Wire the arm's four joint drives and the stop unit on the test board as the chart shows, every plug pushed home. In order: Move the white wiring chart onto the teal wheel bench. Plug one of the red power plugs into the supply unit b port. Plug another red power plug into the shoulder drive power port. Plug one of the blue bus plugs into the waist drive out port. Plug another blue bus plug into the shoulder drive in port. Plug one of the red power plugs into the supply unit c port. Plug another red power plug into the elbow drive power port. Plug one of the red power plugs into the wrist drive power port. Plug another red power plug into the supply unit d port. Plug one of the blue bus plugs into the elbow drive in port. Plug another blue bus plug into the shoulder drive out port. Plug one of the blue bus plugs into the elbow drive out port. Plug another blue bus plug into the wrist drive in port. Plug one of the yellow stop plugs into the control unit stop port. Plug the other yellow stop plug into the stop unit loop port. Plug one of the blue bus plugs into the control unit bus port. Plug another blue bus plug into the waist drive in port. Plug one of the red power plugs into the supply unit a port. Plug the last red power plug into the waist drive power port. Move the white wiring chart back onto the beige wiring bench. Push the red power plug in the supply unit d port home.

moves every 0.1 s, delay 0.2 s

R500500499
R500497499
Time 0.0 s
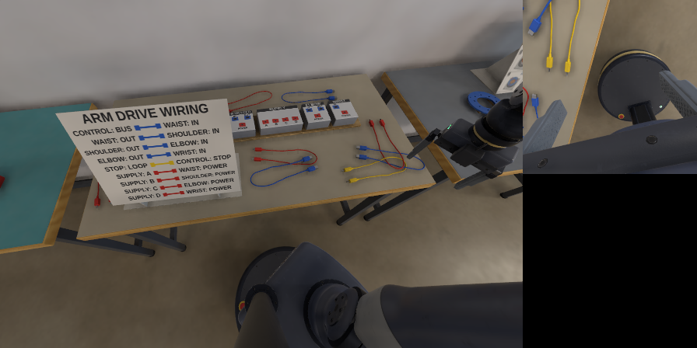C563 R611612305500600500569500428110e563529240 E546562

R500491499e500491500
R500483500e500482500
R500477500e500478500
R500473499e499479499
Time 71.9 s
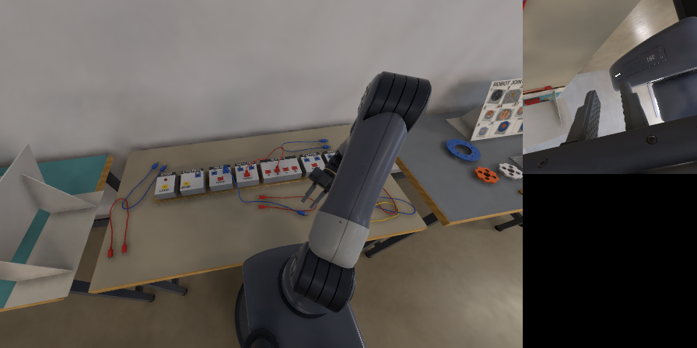C555 R543662326436548441568500427026e563559325 E490554

R515508499500518500500
R514509500499519500500
R513510500500519501500
R513511500500519501500
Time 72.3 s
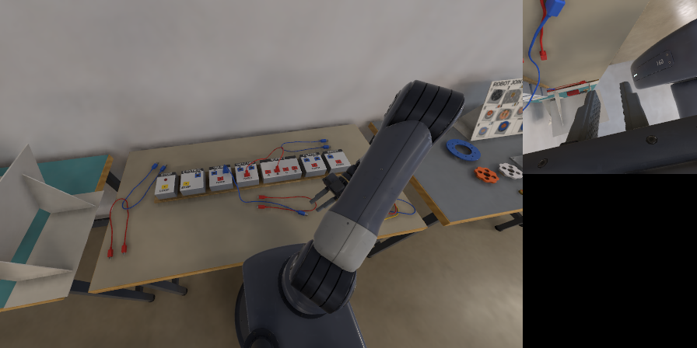C555 R550666325421548461544500410026e575561320 E490554

R512513500500519500500
R511513500500519500500
R510514500500519500500
R509515501500519500500
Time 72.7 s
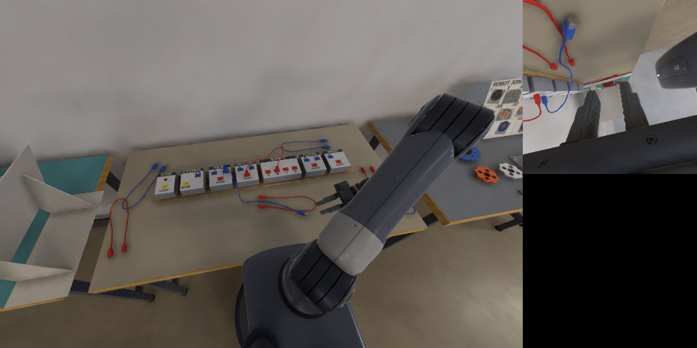C555 R556671326413546486517500401026e586564314 E490554

R507516501500519500500
R505517501500520500500
R502517502500519500500
R499516503500515500500
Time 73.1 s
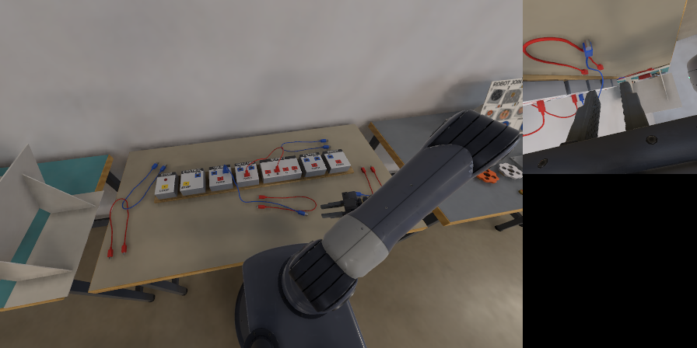C554 R560677326412546511488500401026e595569308 E490554

R495515504500510500500
R493512504500505500500
R491509503
R494505502
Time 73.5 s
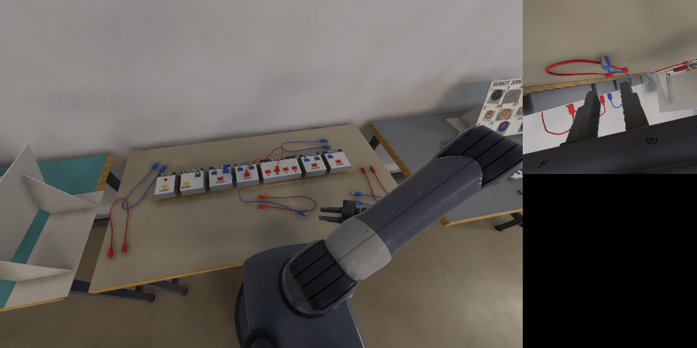C554 R560685328416545531465500406026e601574305 E490554

hold
hold
hold
hold
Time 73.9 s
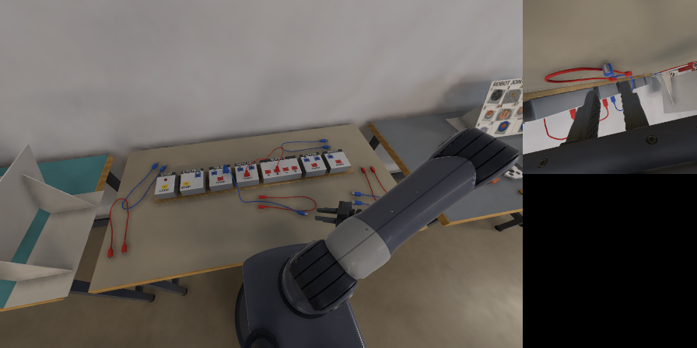C554 R558687329417545532464500407026e601577307 E490554

R498499500
hold
hold
hold
R498489501
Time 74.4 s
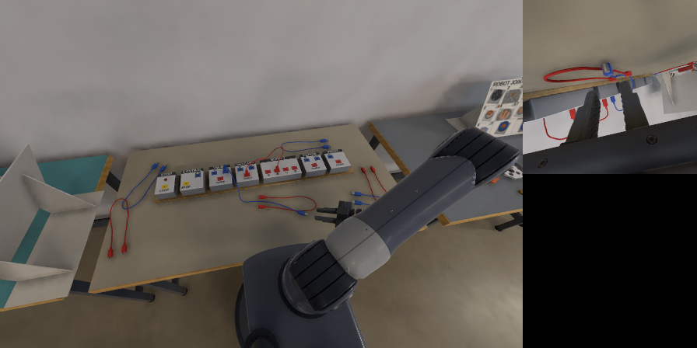C554 R557687329417545532464500407026e601576307 E490554

R496479501500499500500
R495481501500492500500
R495489501500484500500
R494493502500481500500
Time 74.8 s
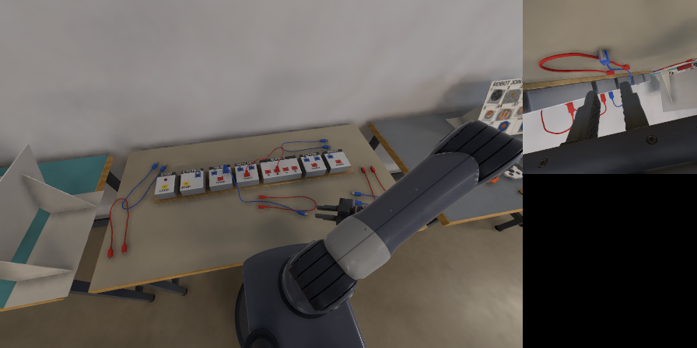C554 R556682329416545530466500406026e599572307 E490554

R493495501500481500500
R493496501500481500500
R493497502500481501500
R492498502500480501500
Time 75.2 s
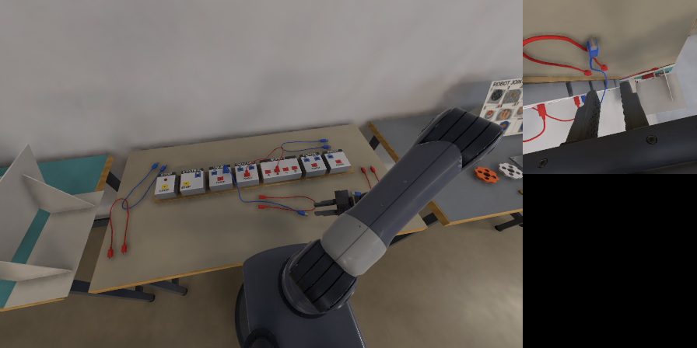C554 R554679330411546506493500400026e592570313 E490554

R492498502500480500500
R492498502500481500500
R492499501500482500500
R493499501500481500500
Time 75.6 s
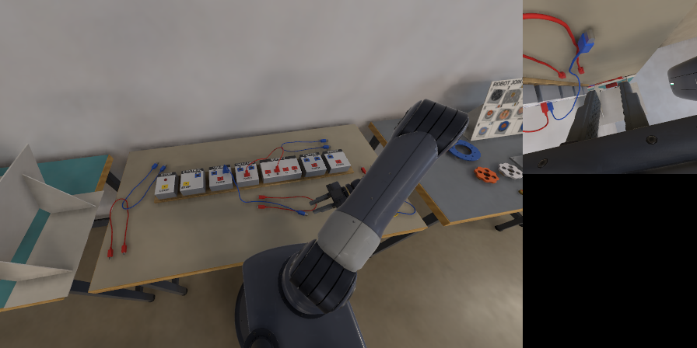C555 R551678331413545479523500403026e585571322 E490554

R493499502500481500500
R492499502501481500500
R492499501501481500500
R493499501500481500500
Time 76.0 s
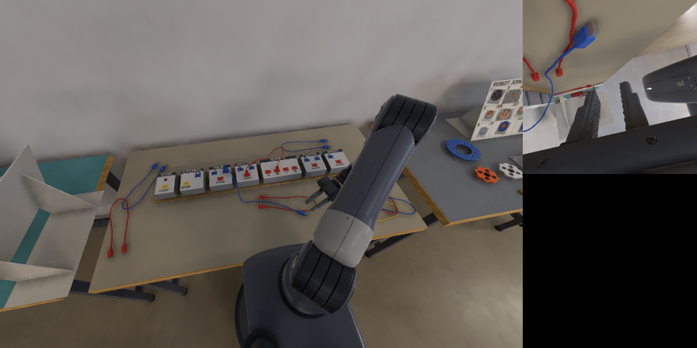C555 R548678332423545456550500413026e576573330 E490554

R493500502500481500500
R493500502500481500500
R493499502500481500500
R493499502500481500500
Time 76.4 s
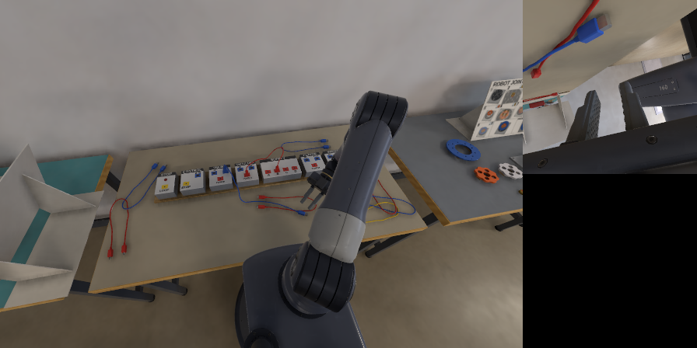C555 R545677333439546435573500432026e566574336 E490554

R493500501500481500500
R493500501500481500500
R493500502500481500500
R494500502500481500500
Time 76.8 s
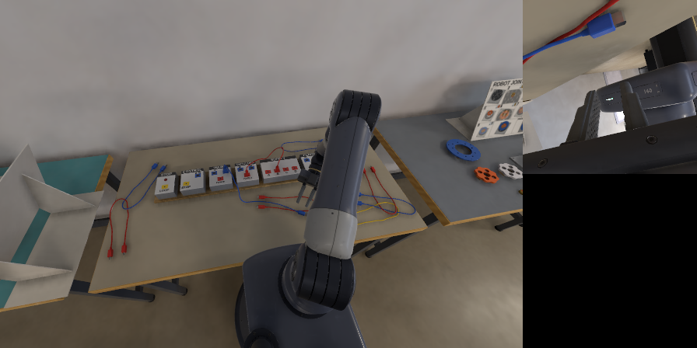C555 R542677334460546420589500455026e555576341 E490554

R494500502500481500500
R493500502500481500500
R493500502500481500500
R494500502500481500500
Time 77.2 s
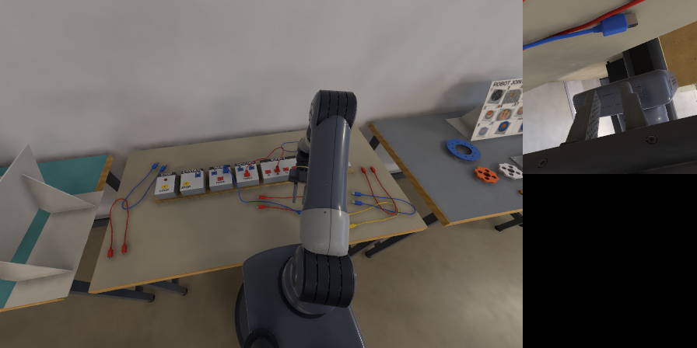C555 R539677335485545412599500483026e544578344 E490554

R494500502500481500500
R494501502500481500500
R493501502500481500500
R493501502500481500500
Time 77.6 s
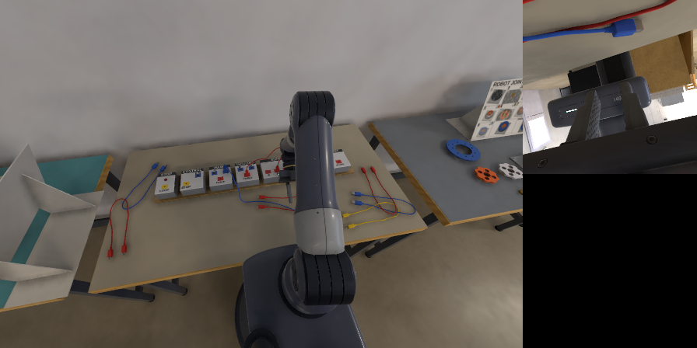C555 R536678336511545411599500512026e532578345 E490554

R494501502500481500500
R494502502500481500500
R494502502500481500500
R494502502500481500500
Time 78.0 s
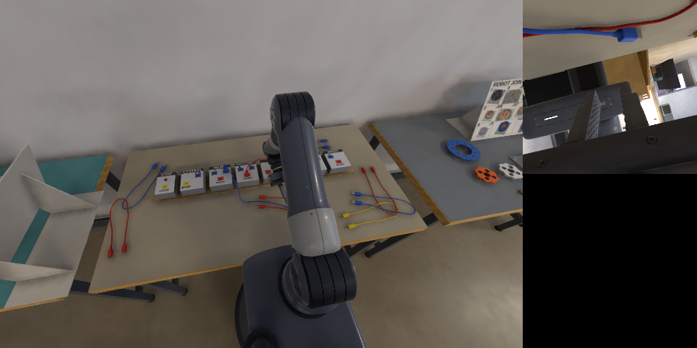C555 R533678338536545418592500540026e520579344 E490554

R494502502501481500500
R495503502501481501500
R495503502500481501500
R495504502500481500500
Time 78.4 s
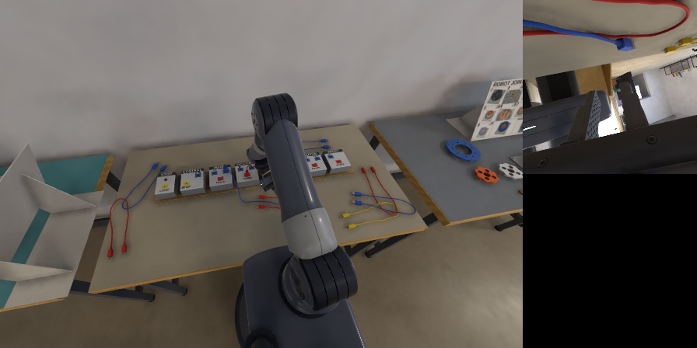C555 R530680339558545432576500565026e509579341 E490554

R496506502500481500500
R499507501500481500500
R502507500500482500500
R505507498500485500500
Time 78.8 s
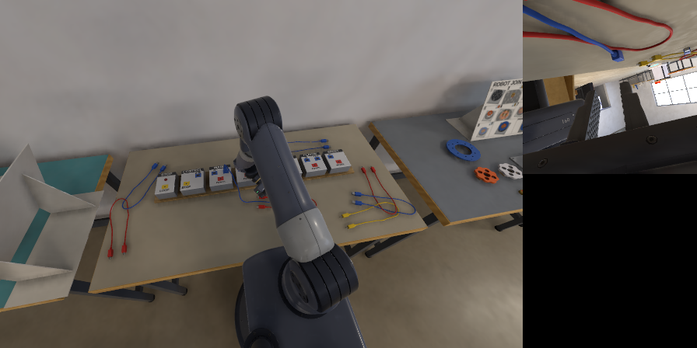C555 R528682340575545451554500584026e500578337 E490554

R507508497500490500500
R510508496501495500500
R510507496
R507503497
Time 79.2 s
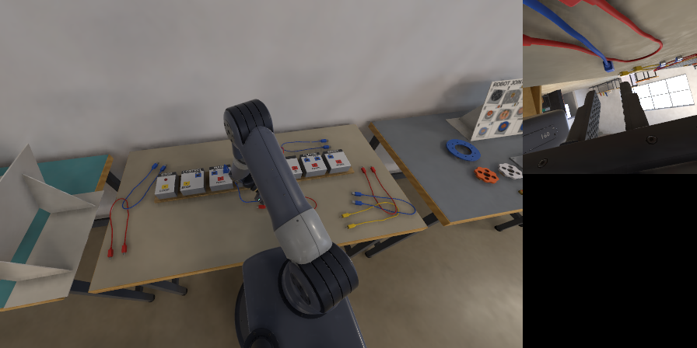C555 R530686340583545467537500593026e494579335 E490554

R503500499
hold
hold
R501500499
hold
